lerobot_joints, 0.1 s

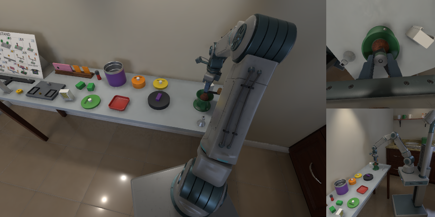R joints 43 33 17 96 -12 52 -64, 520 -268 951, 0 0 -100, 68 -74 0, 27. Torso joints 509. Base. Head -15 51. Camera -2 130 1515, 61 -16 -78, -26 -97 0
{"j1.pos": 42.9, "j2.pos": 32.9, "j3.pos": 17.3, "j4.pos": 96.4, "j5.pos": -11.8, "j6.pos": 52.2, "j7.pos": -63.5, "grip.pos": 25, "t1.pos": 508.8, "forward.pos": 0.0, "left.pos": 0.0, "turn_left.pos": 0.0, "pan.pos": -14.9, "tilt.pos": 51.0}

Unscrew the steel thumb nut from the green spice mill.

{"j1.pos": 47.0, "j2.pos": 33.5, "j3.pos": 23.2, "j4.pos": 96.9, "j5.pos": -16.9, "j6.pos": 52.4, "j7.pos": -86.6, "grip.pos": 1, "t1.pos": 508.8, "forward.pos": 0.0, "left.pos": 0.0, "turn_left.pos": 0.0, "pan.pos": -14.9, "tilt.pos": 50.8}
